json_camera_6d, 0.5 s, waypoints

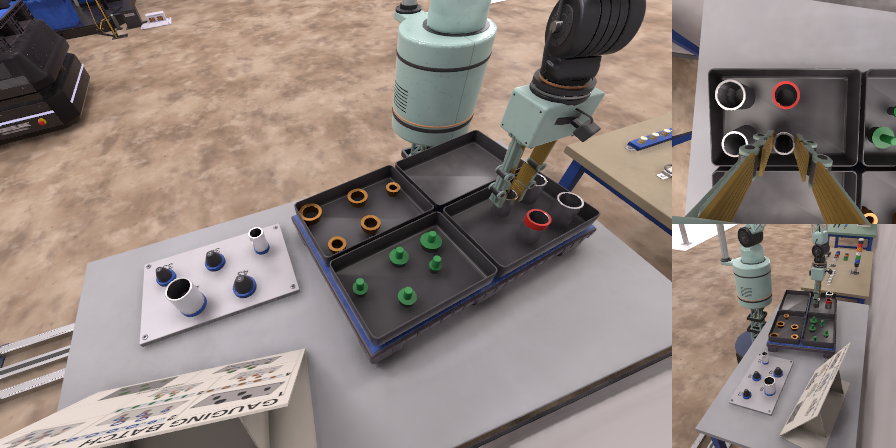R 390 -71 709, 7 64 76, -94 30 -16, 40. Base. Camera 666, -7 -64 -77
{"arm": {"position": [0.390, -0.071, 0.709], "rotation": [0.328, 0.709, -0.625, -0.942, 0.296, -0.159], "gripper": 0.040}, "base": [0.000, 0.000, 0.000]}

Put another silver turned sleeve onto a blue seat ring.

{"arm": {"position": [0.389, -0.084, 0.694], "rotation": [0.328, 0.709, -0.624, -0.942, 0.297, -0.158], "gripper": 0.000}, "base": [0.000, 0.000, 0.000]}
